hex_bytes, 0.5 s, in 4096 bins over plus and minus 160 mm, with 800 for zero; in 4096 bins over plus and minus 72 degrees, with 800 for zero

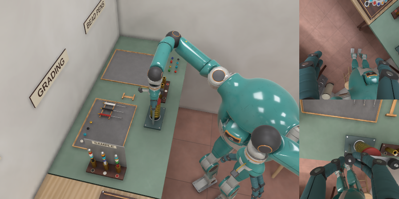R 38 1033 861, 0 100 0, 5 0 100, 17, tips 0 -18 145, 12 16 146, -12 18 146. L 308 777 345, 0 100 0, -54 0 84, 126, tips 0 75 145, 12 -74 147, -12 -74 147. Base. Camera 1222, 1 75 66, 100 -2 0

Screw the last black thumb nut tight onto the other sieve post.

800800800800800800C7F80074282380089781F8008AF81E800800800800800800000800800800800800800800800800800800800
